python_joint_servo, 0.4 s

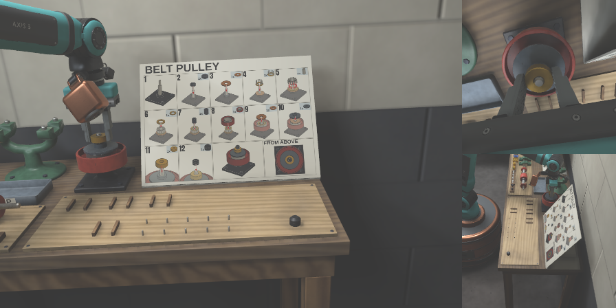R joints -21 8 94 0 77 160, 695 241 111, 0 0 -100, 66 -75 0, 37. Camera 195 -633 418, 69 63 -36, 66 -75 -5
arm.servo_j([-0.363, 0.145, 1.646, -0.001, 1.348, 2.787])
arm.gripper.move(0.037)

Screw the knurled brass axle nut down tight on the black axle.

arm.servo_j([-0.363, 0.145, 1.645, -0.002, 1.350, 2.405])
arm.gripper.move(0.049)
